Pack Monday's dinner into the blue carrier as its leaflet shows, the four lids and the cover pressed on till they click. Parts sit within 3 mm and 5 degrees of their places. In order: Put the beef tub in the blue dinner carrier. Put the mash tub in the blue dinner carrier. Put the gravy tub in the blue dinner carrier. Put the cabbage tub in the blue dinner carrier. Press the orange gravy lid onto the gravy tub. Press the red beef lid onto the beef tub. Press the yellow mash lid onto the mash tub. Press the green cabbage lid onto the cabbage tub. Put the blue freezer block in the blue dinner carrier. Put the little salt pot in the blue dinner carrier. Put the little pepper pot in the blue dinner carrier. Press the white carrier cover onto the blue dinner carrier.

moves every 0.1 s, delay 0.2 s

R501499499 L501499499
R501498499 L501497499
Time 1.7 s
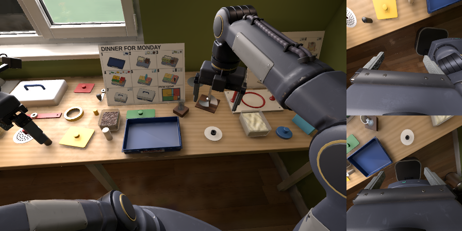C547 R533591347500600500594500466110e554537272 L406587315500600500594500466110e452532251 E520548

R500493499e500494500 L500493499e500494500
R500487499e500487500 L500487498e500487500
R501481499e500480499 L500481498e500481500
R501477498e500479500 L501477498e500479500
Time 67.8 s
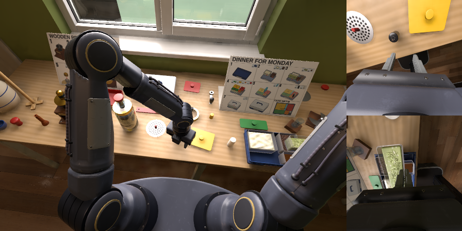C556 R643664319500600500492500400002e589551299 L508675329500600500587500450048e458556325 E505557

B501520496
B501513497
B501506498
B505505500
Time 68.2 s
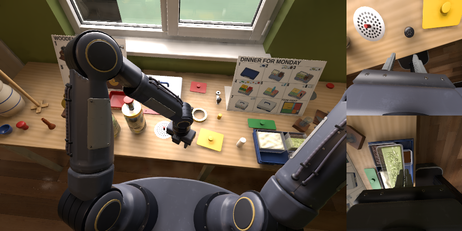C556 R643664319500600500492500400002e590551299 L508675329500600500587500450048e459556324 E505557

B515511500
B527519500
B537526500
B545532501
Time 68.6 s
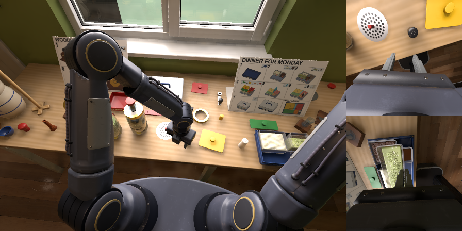C556 R643664320500600501492501400002e588551302 L508675330500600500587500450048e457556328 E505557

B549535500
B551536500
B548534500
B544531500
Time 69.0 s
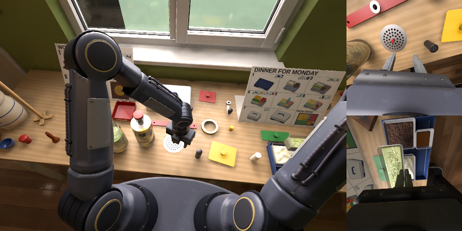C556 R643664319500600500492500400002e588551302 L508675329500600499587500450048e457556327 E505557

B534524501
B525517501
B514509500
hold
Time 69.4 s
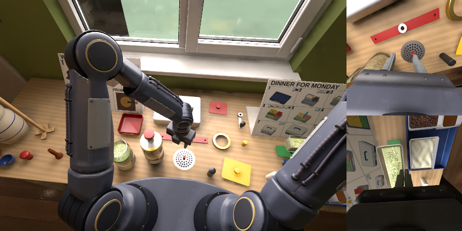C557 R643664318500600500492500400002e590551299 L508675328500600499587500450048e459555324 E505557

hold
hold
hold
hold
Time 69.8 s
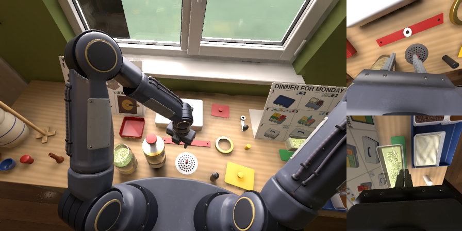C556 R643664319500600501492501400002e590551299 L508675329500600500587500450048e459555324 E505557

hold
hold
R499486499 L498485500
R499474496 L495471502
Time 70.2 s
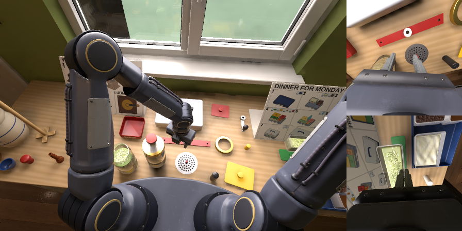C556 R643664319500600500492500400002e590551299 L508675329500600500587500450048e459556324 E505557

R500471483 L483469511
R502478469501500500500 L470477521
R504491458 L461487529
R504502453501500500500 L457496531
